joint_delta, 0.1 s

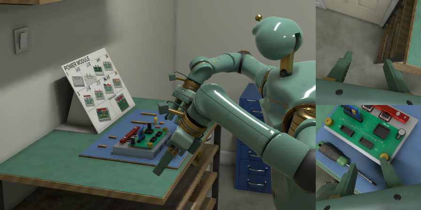R joints 127 79 -101 137 -120 78 9, 487 -267 103, 46 24 -85, 48 -87 1, 44. L joints 121 82 -79 126 -122 96 4, 517 348 182, 54 -11 -83, -21 -98 -1, 60. Torso joints 162. Camera 491 1568 702, 3 -96 -29, -100 -3 1

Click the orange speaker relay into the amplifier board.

R493626507499642499174500 L500499500500499501500500
